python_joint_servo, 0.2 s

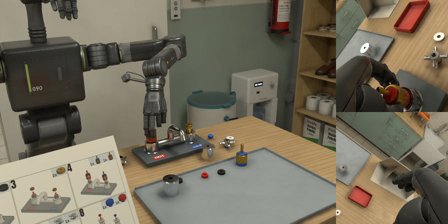R joints 139 3 -75 64 -90 107 -119, 435 39 1340, 0 0 -100, 100 0 0, 96, tips 15 -12 123, 21 106 124, 4 106 125, -13 107 122, -28 104 102. L joints 108 70 -106 117 80 -50 22, 466 258 939, -1 -1 -100, -87 49 0, 26, tips 14 -26 124, 24 -67 125, 6 -67 125, -10 -40 58, -21 -40 53. Torso joints 258. Camera 1453 -177 1402, -84 43 -34, 46 88 -4
right.servo_j([2.426, 0.059, -1.314, 1.112, -1.565, 1.869, -2.071])
right.gripper.move(0.096)
right.move_thumb(0.015, -0.012, 0.123)
right.move_index(0.021, 0.106, 0.124)
right.move_middle(0.004, 0.106, 0.125)
right.move_ring(-0.013, 0.107, 0.122)
right.move_little(-0.028, 0.104, 0.102)
left.servo_j([1.885, 1.218, -1.858, 2.035, 1.399, -0.870, 0.382])
left.gripper.move(0.026)
left.move_thumb(0.014, -0.026, 0.124)
left.move_index(0.024, -0.067, 0.125)
left.move_middle(0.006, -0.067, 0.125)
left.move_ring(-0.010, -0.040, 0.058)
left.move_little(-0.021, -0.040, 0.053)
torso.move(0.258)

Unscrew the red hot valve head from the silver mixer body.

right.servo_j([2.429, 0.058, -1.313, 1.110, -1.564, 1.870, -2.073])
left.servo_j([1.887, 1.168, -1.856, 2.136, 1.093, -1.063, 0.981])
left.gripper.move(0.011)
left.move_thumb(0.018, -0.056, 0.113)
left.move_index(0.022, -0.053, 0.121)
left.move_middle(0.006, -0.052, 0.120)
left.move_ring(-0.010, -0.041, 0.057)
left.move_little(-0.021, -0.041, 0.052)
